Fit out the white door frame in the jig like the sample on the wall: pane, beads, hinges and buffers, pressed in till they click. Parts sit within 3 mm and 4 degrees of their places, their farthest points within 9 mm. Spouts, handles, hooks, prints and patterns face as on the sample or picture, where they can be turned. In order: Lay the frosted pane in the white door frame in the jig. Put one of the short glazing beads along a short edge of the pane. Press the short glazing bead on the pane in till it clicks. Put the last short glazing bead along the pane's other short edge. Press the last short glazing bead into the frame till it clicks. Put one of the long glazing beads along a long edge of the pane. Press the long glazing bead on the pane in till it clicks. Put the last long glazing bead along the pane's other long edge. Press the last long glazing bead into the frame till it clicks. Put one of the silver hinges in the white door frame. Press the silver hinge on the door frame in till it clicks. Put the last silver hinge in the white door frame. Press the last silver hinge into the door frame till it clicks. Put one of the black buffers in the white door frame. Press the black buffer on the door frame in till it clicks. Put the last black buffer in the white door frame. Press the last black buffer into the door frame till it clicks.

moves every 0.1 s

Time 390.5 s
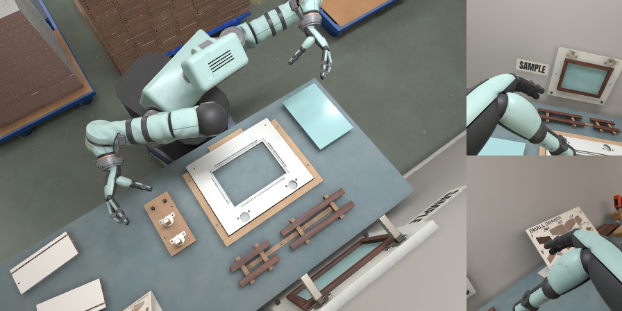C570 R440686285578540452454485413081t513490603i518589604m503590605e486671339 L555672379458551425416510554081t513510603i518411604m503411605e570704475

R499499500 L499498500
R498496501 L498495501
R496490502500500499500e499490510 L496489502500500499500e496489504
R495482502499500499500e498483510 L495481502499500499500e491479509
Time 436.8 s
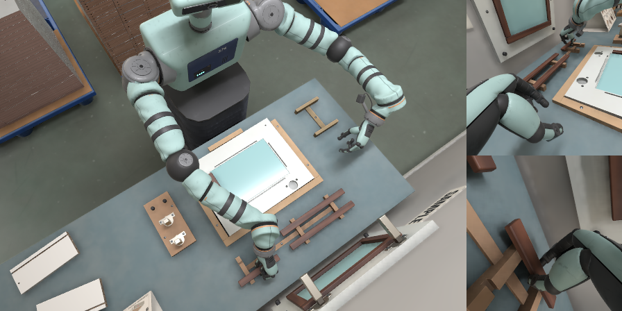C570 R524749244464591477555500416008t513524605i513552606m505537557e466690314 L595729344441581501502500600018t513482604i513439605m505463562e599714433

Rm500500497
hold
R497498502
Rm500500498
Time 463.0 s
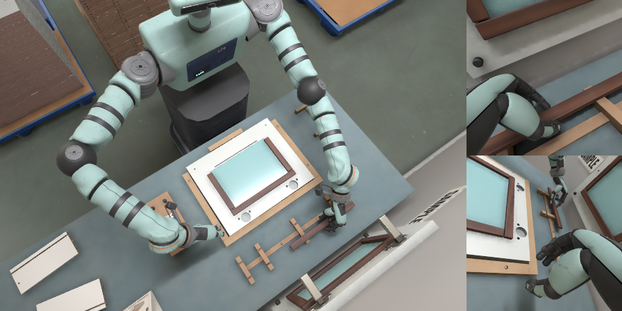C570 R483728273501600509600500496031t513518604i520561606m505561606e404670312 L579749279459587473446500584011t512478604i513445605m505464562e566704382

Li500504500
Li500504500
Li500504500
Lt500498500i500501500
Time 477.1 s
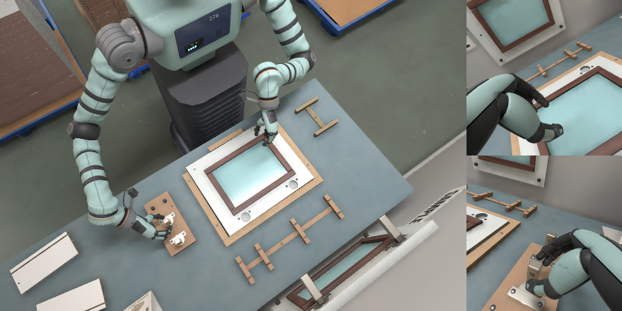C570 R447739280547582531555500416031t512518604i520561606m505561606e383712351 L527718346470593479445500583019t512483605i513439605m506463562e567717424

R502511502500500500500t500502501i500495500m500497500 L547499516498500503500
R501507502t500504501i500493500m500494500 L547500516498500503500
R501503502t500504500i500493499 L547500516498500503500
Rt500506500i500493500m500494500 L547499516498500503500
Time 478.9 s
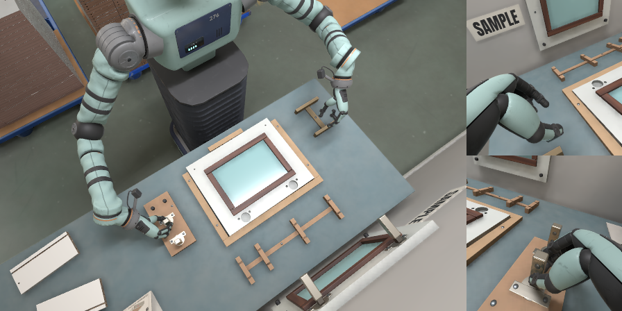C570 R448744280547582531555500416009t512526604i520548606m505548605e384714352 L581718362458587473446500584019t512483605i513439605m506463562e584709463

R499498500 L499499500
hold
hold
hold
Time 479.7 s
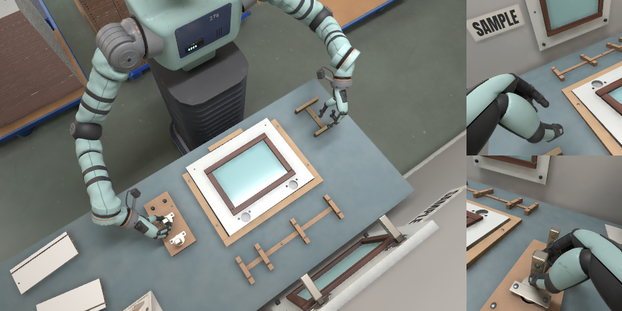C570 R448741280547582531555500416009t513526604i520548606m505548605e383713351 L580719362458587473446500584019t512483605i513439605m506463562e584709463

R508485504
R516486506
R528489508
R538492511e516508494
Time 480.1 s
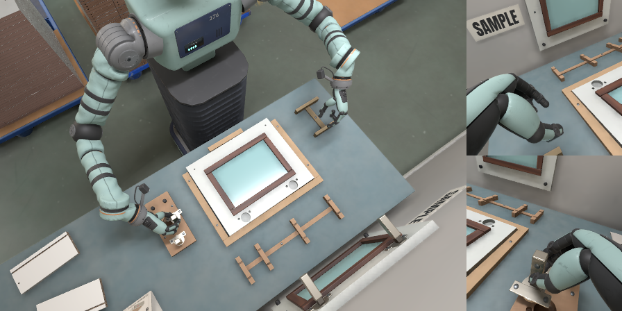C570 R458736283547583531555500416009t513526604i520548606m505548605e384712350 L580718362458587473446500584019t512483605i513439605m506463562e584709463

R546496514
R551497516
R553497516
R553498516e532511493
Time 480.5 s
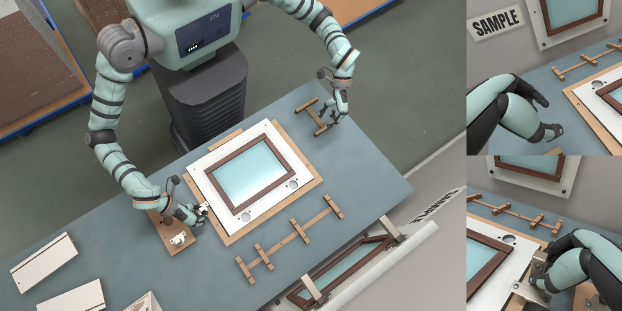C570 R481736289547583531555500416009t512526604i520548606m505549605e394717346 L580719362458587473446500584019t512483605i513439605m506463562e584709462

R552498516e536512494
R552497516
R552497516500500499500
R552498516
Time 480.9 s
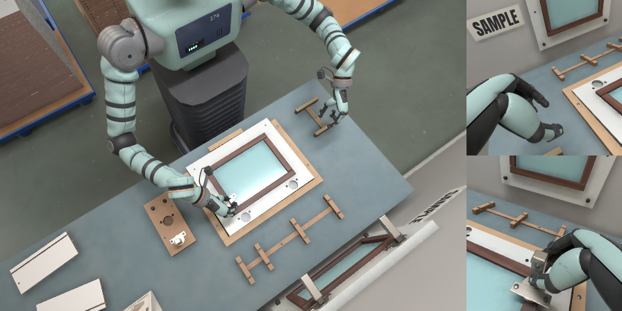C570 R504736296547582532555500416009t512526604i520548606m505549605e410721344 L580719362458587473446500584019t512483605i513439605m506463562e584709463

R552498516
R551498516
R551498515e545501502
R551498515
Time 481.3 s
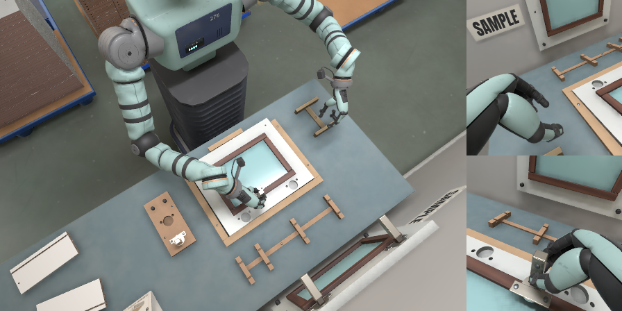C570 R528736303547582532555500417009t512526604i520548606m505549605e429722343 L581719362458587473446500584019t512483605i513439605m506463562e584709463

R551498516
R550499515
R545501514
R537503512499500499500e527486495
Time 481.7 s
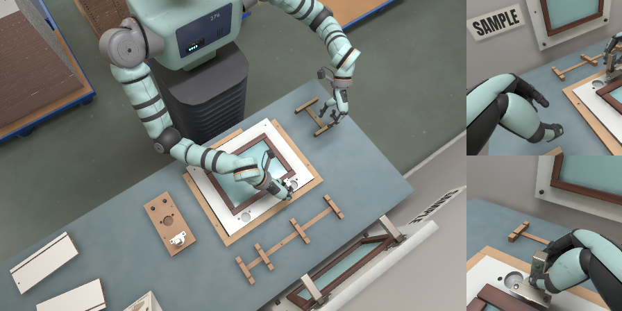C570 R550736309547582532555500417009t512526604i520548606m505549605e448719344 L581719362458587473446500584019t512483605i513439605m506463562e584709463

R527505509e516485489
R516506504e510487491
R508505502e506491494
R503502501e503494495
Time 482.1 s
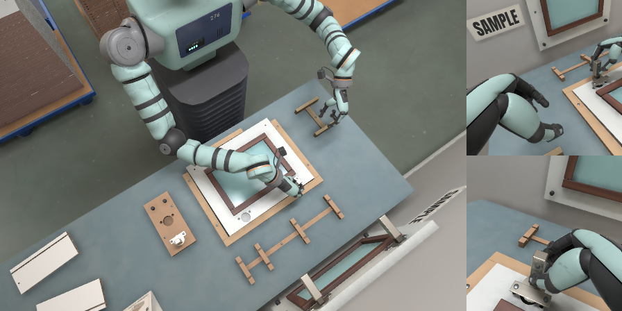C570 R557739311548582531555499417009t512526604i520548606m505549605e453713341 L581719362458587473446500584019t512483605i513439605m506463562e584709463

R500501500
hold
hold
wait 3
R497498500
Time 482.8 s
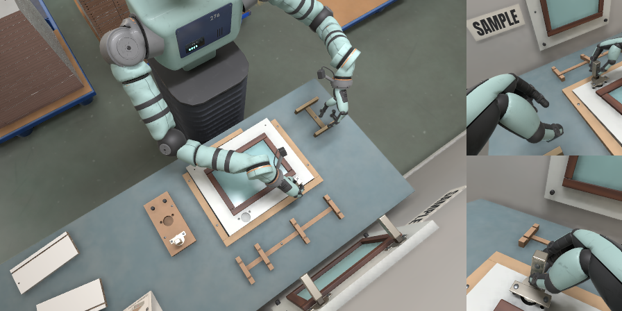C570 R558740311548582531555499417009t512526604i520548606m505549605e453713340 L581719362458587473446500584019t512483605i513439605m506463562e584709463

hold
hold
hold
R499498501501500500500
R499499501501501501500
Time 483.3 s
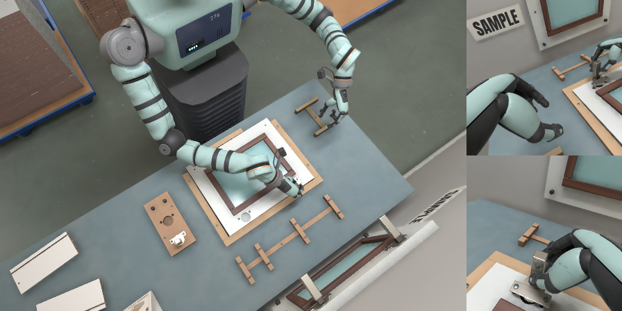C570 R557740311548582532555500417009t512526604i520548606m505549605e453713340 L581719362458587473446500584019t512483605i513439605m506463562e584709463

R499500501501502501500
R499501502501502500500
R499502502501502500500
R499503501500501500500
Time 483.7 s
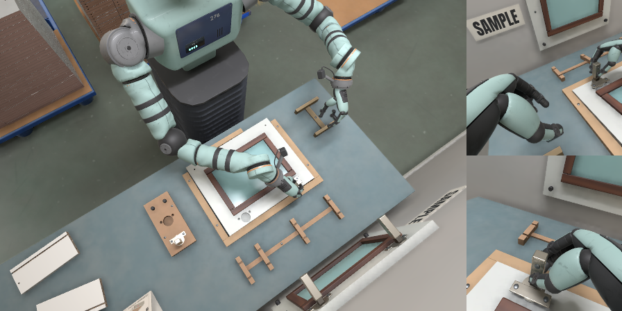C570 R557741312548582531553502415009t512526604i520548606m505549605e453713341 L581719362458587473446500584019t512483605i513439605m506463562e584709463

R498502500
R498501500
hold
hold
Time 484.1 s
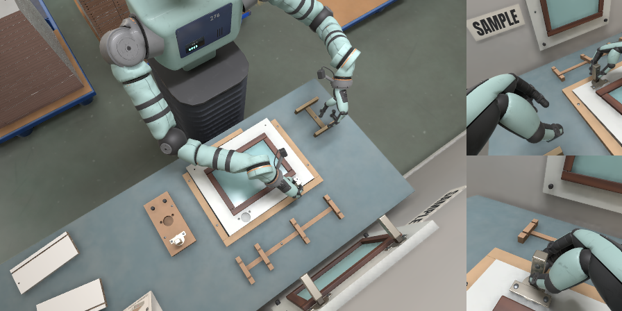C570 R557743312548582531553502415009t512527604i520548606m505549605e453714341 L581719362458587473446500584019t512483605i513439605m506463562e584709463

hold
Rt501507498i499496499m500497499
Rt501500500i500499500m500499500
Rt500499500i500501500m500501500
R499499501t500499500i500502500m500502500
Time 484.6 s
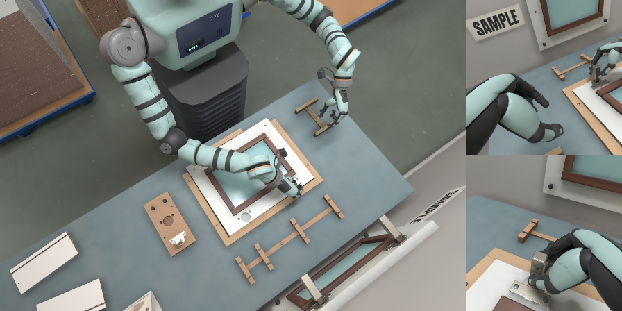C570 R557743312548582531552502415013t512524605i520549606m505550606e453714341 L581719362458587473446500584019t512483605i513439605m506463562e584709463

Rt500499500i500503500m500503500
Rt500498500i500503500m500503500
R498498500t500493500i500509500m500508500
Rt500495500
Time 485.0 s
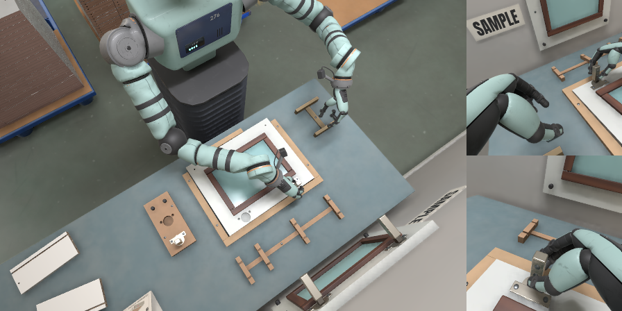C570 R557743312548582531553502415022t512521605i520555606m505555606e453714341 L581719362458587473446500584019t512483605i513439605m506463562e584709463

Rt501497500
hold
hold
hold
R499499501499500501500t500501500
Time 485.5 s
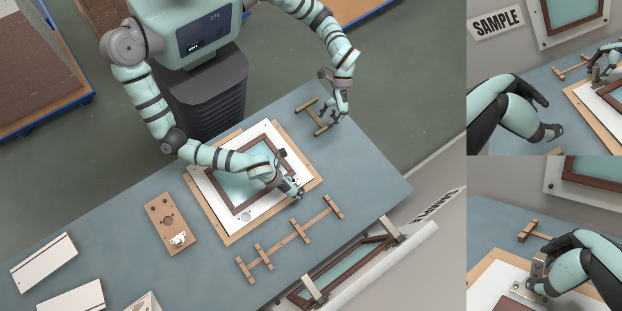C570 R557743312548582531552502415028t513519605i520559606m505559606e453714341 L581719362458587473446500584019t512483605i513439605m506463562e584709463

R499499500498499503500e502494495
R500501500497498504500
R500503500495498506500e505491493
R499504500496498505500
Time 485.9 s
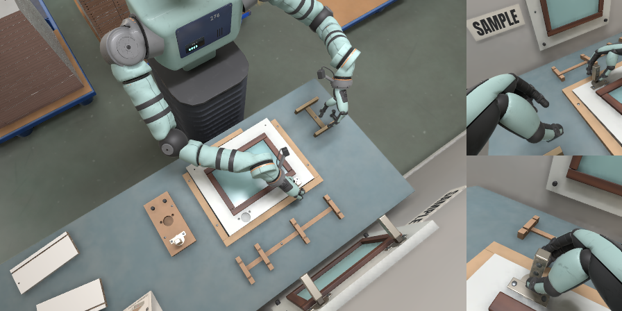C570 R558744311541587527555501416027t513520605i520559606m505559606e454711339 L581719362458587473446500584019t512483605i513439605m506463562e584709463

R499506499498499503500
R498508500499499501500
R498508501
R498507500
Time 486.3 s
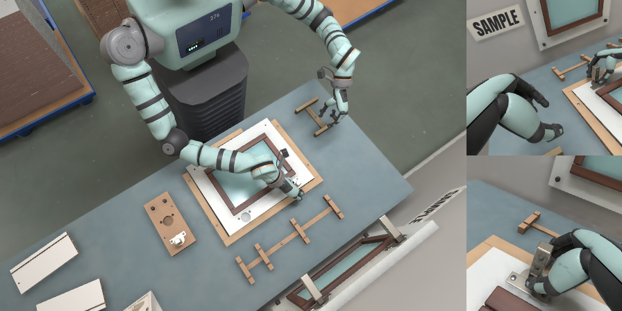C570 R557747311539588527556500417027t514520605i520559606m505559606e455711339 L580718362458587473446500584019t512483605i513439605m506463562e584709463

R498510500
R499512500t497499500
R500512500t495499500i500500499
R501512500t493498500 L501500499
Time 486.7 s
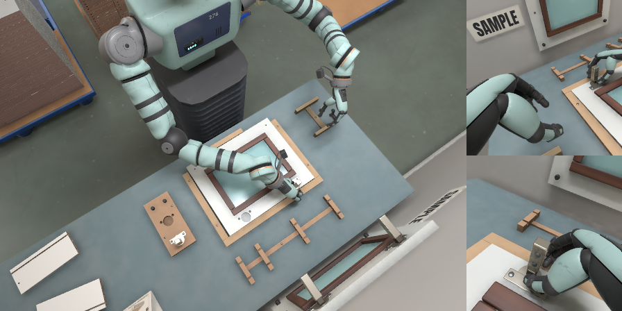C570 R556748311539588528556501417026t518521604i520559605m505559606e455711339 L580718363458587473446500584019t512483605i513439605m506463562e584709462

Rt491498501
Rt490498501
Rt489498501
Rt488498501
R500510501t486495500i500502500m500502499
R500507501t486495500
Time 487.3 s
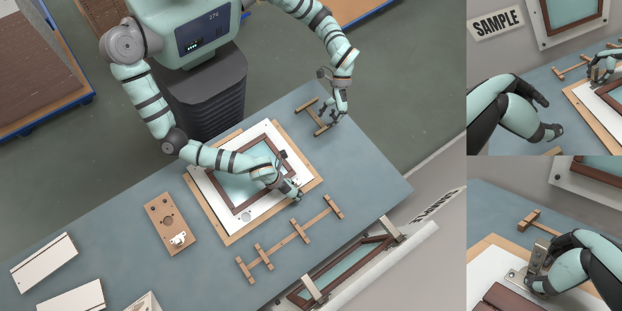C570 R557748311539588528556501417027t517521604i520560605m505560605e455711339 L580719363458587473446500584019t512483605i513439605m506463562e584709462

R498502499t485494500m500502500
R494494498t485493500
R489485495t485493499
R484476493
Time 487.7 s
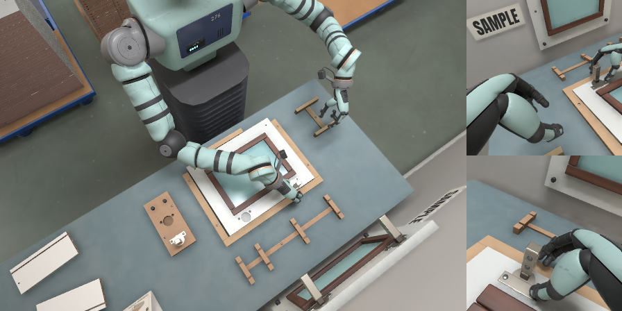C570 R554744309539588527556501417034t503514604i520561605m505561605e453711338 L581719362458587473446500584019t512483605i513439605m506463562e584709463

R480473492500500499500t505501500
R475474489501500498500t510503501e478495487
R469477487502500497500
R463481484503501496500
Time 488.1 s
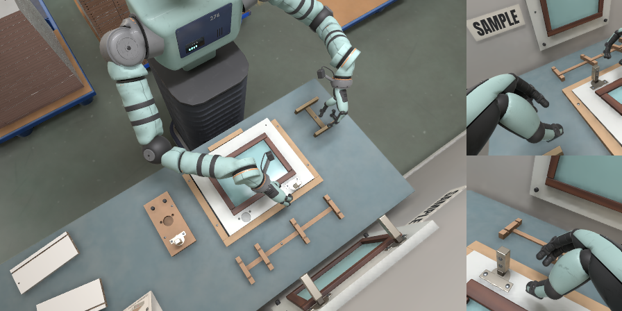C570 R542734304542586528555500417033t511516605i520561605m505561605e442710333 L581719362458587473446500584019t512483605i513439605m506463562e584709463

R458485482503501495500t502502500
R455487481503500495500t501501500
R453490481503500497500
R452494480502500498500
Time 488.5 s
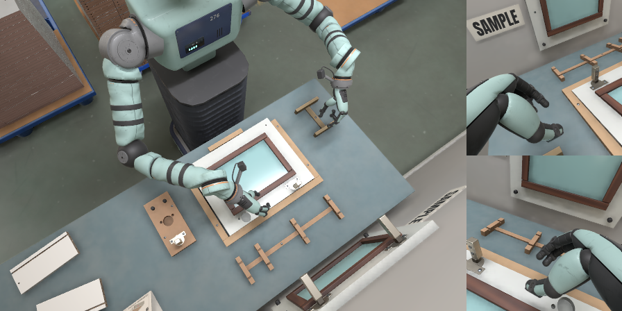C570 R523729295547582531554501416032t512517605i520561605m505561605e424709330 L580719362458587473446500584019t512483605i513439605m506463562e584709463

R452497478
R451498477
R450499478
R450499478
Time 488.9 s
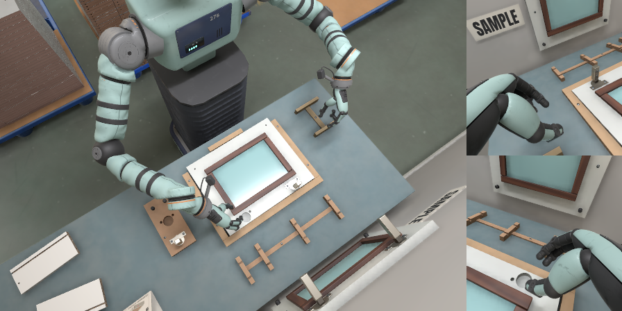C570 R501729285548582532555500416032t512517605i520561605m505561605e407706330 L580719362458587473446500584019t512483605i513439605m506463562e584709463

R451499477
R451499477
R451499478
R451499478e483494505
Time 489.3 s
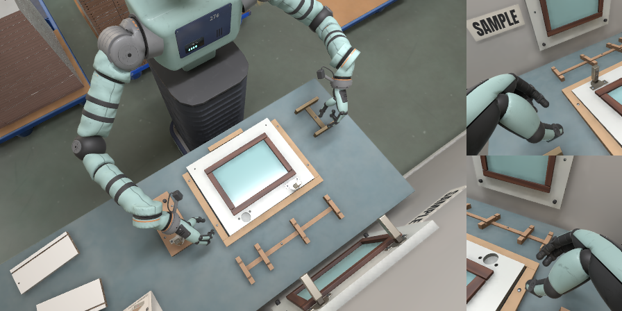C570 R479729274548582532555500416032t512517605i520561605m505561605e394701332 L580719362458587473446500584019t512483605i513439605m506463562e584709463

R452499478
R454500479
R459501482
R466502486
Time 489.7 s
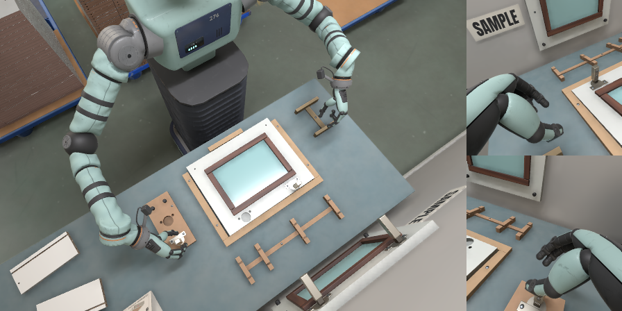C570 R459729265548582532555500416032t512517605i520561605m505561605e389699334 L580719362458587473446500584019t512483605i513439605m506463562e584709463

R477502490
R487502494
R494501498
hold
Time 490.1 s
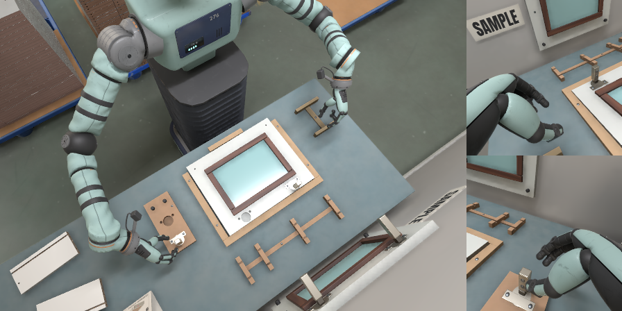C570 R454731262548582532555500416032t512517605i520561605m505561605e388698334 L580719362458587473446500584019t512483605i513439605m506463562e584709463

R499499501500499500500
hold
hold
R502501502
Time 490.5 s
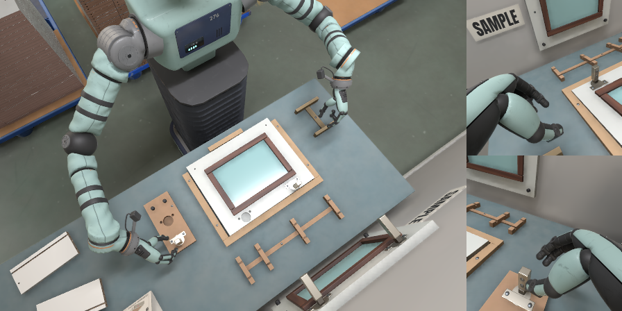C570 R454731262548582532555500417032t512517605i520561605m505561605e389698334 L580719362458587473446500584019t512483605i513439605m506463562e584709463

R504504503
R506509504499501500500
R507514505
R507516505
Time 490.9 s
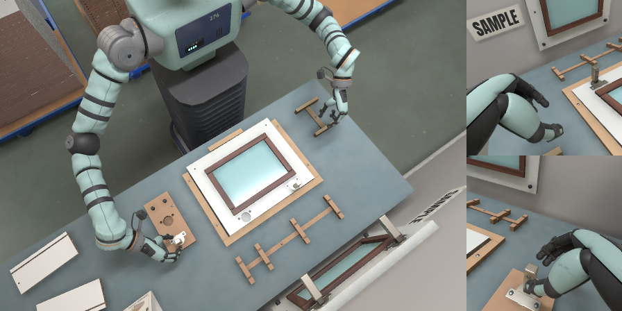C570 R457736264548582531555500416032t512517605i520561605m505561605e390701335 L580719362458587473446500584019t512483605i513439605m506463562e584709463

R505517504
R503515503
R502512503t501503500i500498500m500497500
R501507502t501506500i500496500m500495500
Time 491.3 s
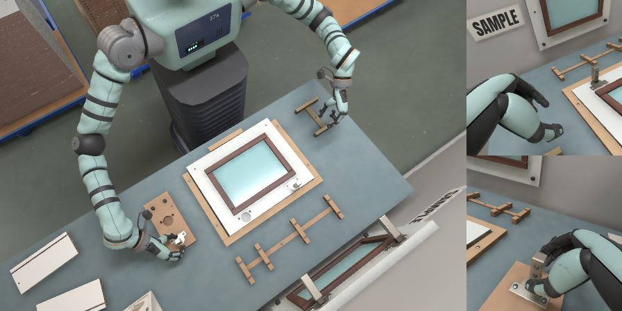C570 R458743264548582531555500416031t512518605i520561605m505561605e392704336 L580719362458587473446500584019t512483605i513439605m506463562e584709463

R500503501m500495500
R500500501t500505500i500496500m500495500
Rt500504500i500496500m500495500
Rt500504500i500496500m500495500
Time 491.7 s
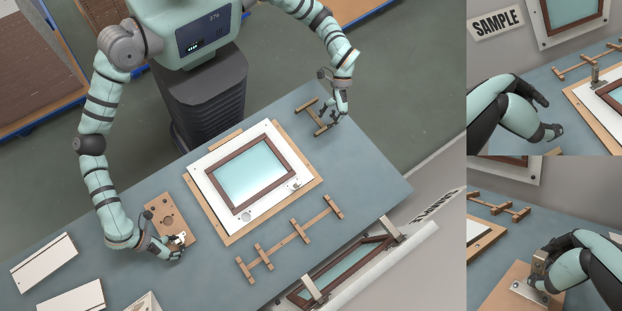C570 R458744265548582531555500416018t513524605i520555605m505554605e392705336 L580719362458587473446500584019t512483605i513439605m506463562e584709463

Rt500505500i500496500m500495500
Rt500505500i500496500m500495500
Rt499500500i500496500m500495500
Ri500496500m500500499
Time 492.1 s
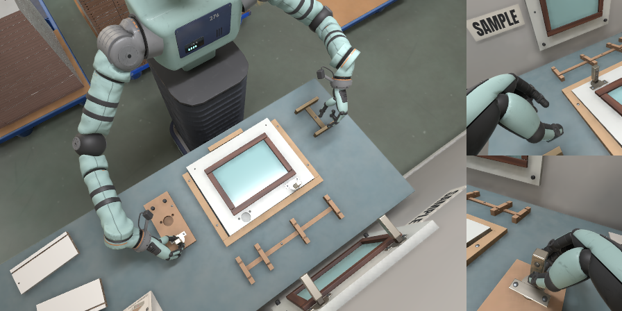C570 R458744265548582531555500416012t513525605i520551605m505550606e392705336 L580719362458587473446500584019t512483605i513439605m506463562e584709463

R500499501i500495500
Rt500501499i500495500
Rt500506498i499499499m500497499
Rt501512497i499498499m500495499
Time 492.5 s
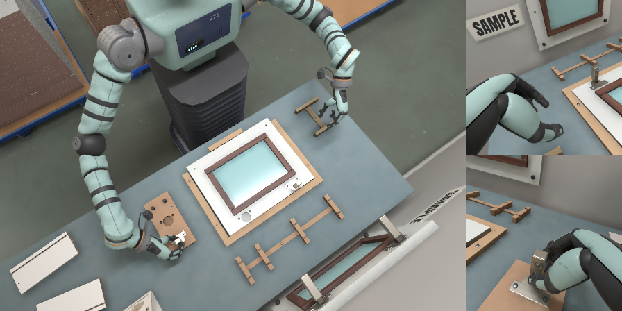C570 R458744264548582531555500416011t513525605i520549605m505550605e393705336 L580719362458587473446500584019t512483605i513439605m506463562e584709463

Rt501516496i498495498m500493498
Rt501516496i499494498
Rt501514496m499493497
R501499501i499493497
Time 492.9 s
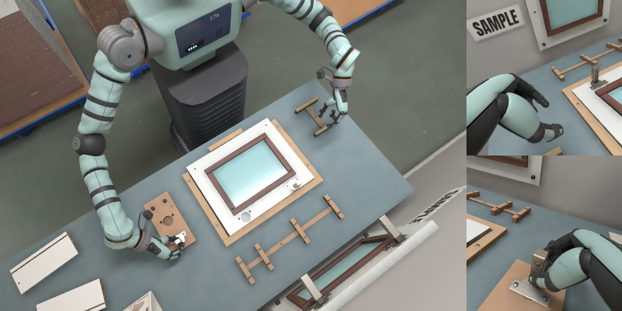C570 R458744265548582531555500416010t513527605i520549605m505549605e392705336 L580719362458587473446500584019t512483605i513439605m506463562e584709463

Rm499492497
hold
hold
R501497502
R501494502
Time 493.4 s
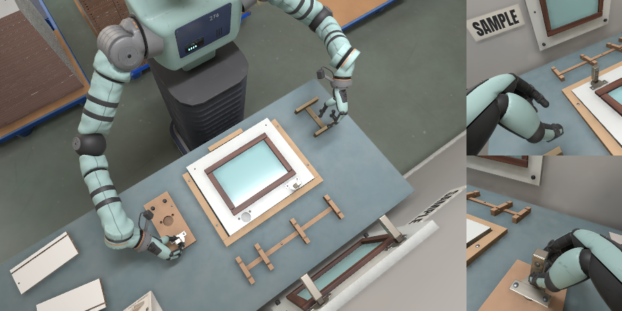C570 R459744265548582531555500416009t513527605i520549605m505549605e392705336 L580719362458587473446500584019t512483605i513439605m506463562e584709463

R500490501
R501487501
R506486503
R513486506
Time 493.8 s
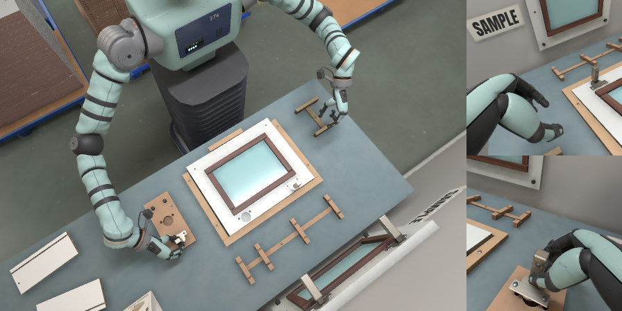C570 R460739265548582531555500416010t513527605i520549605m505549605e391703335 L580719362458587473446500584019t512483605i513439605m506463562e584709463

R524489509
R534492512
R542494515
R547496517
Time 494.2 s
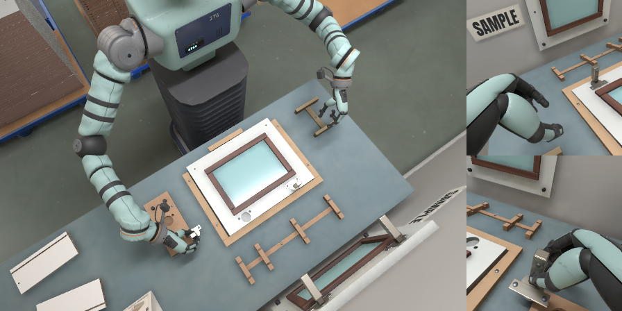C570 R474737270548582531555500416010t513527605i520549605m505549605e395704334 L580719362458587473446500584019t512483605i513439605m506463562e584709463

R549497517
R549497517
R549498518
R547499517e532510497
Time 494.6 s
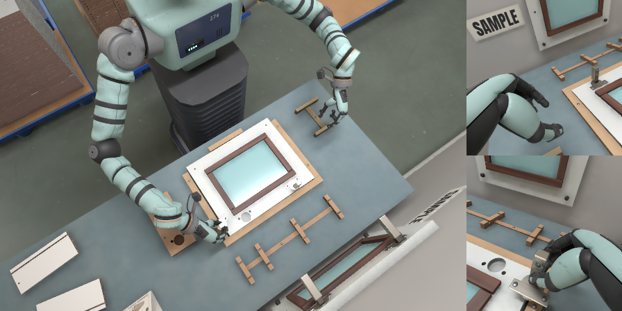C570 R496736277548582531555500416010t513527605i520549605m505549605e406706331 L580719362458587473446500584019t512483605i513439605m506463562e584709463

R541501515
R534503513
R525504510
R516505506500500499500
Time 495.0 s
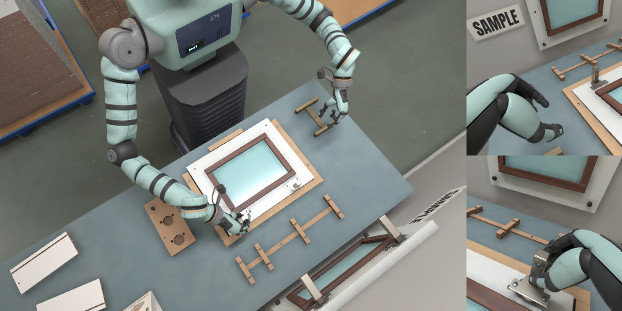C570 R512738283548582531555500416010t513527605i520549605m505549605e417709331 L581719362458587473446500584019t512483605i513439605m506463562e584709463

R509504504
R504502503
hold
R499499501m500492496
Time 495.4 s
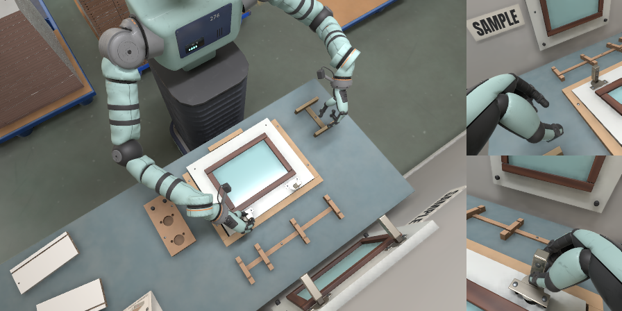C570 R515740284548582532555500416010t513527605i520549605m505549605e420710331 L580719362458587473446500584019t512483605i513439605m506463562e584709463

hold
hold
R499499500
R499499500500500501500
